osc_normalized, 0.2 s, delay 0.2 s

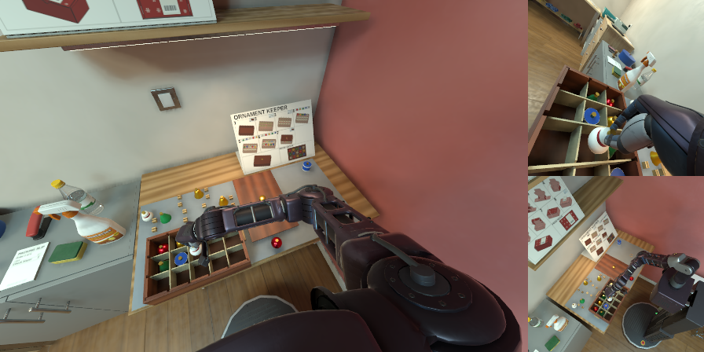R 384 122 125, 4 6 -100, 49 87 7, 2, tips 13 29 105, 13 50 106, 6 37 57, -8 34 51, -18 34 46. Base. Head -20 50. Camera 123 -28 704, 60 -22 -77, -34 -94 0

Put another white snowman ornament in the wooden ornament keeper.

[-0.005, 0.004, -0.070, 0.000, 0.000, 0.000, 1.00, 0.000, 0.000, 0.000, 0.000, 0.000, 0.000, 0.000, 0.000, 0.000, 0.000, 0.000, 0.000, 0.000, 0.000, 0.000, 0.000, 0.000, 0.000, 0.000, 0.000]
